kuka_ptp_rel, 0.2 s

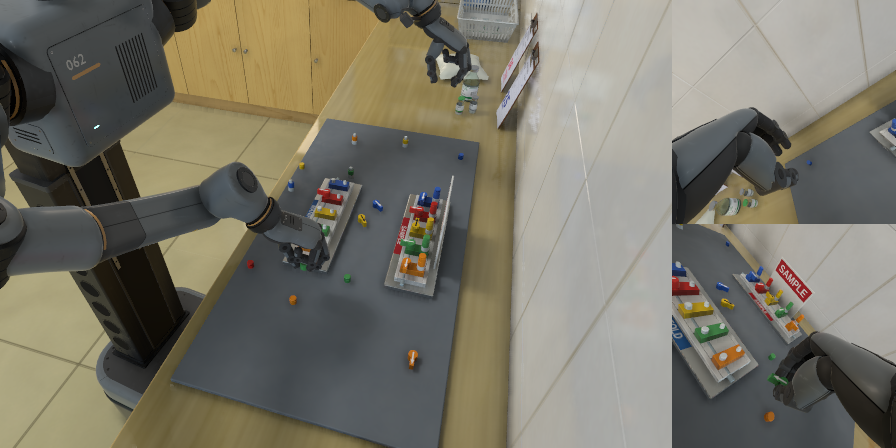R joints 73 58 -101 124 25 -50 84, 491 -28 94, 0 -1 -100, 89 46 0, 9, tips 16 35 123, 25 59 124, 6 60 124, -13 42 58. L joints 68 99 -80 100 78 -43 39, 607 502 250, 0 0 -100, -98 -21 0, 30, tips 17 -24 123, 26 -70 125, 6 -70 125, -13 -40 67. Torso joints 699. Base. Camera 786 -545 755, -29 66 -69, 92 40 0

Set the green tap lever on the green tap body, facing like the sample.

R: PTP_REL {A1 6.34, A2 -3.94, A3 -3.97, A4 -2.54, A5 6.40, A6 12.45, A7 -14.82}
R: GRIP(0.0)
L: PTP_REL {A1 0.25, A2 0.07, A3 0.15, A4 -0.11, A5 0.42, A6 -0.34, A7 -0.38}
L: GRIP(30.1)
SET_torso({t1 -3.1})
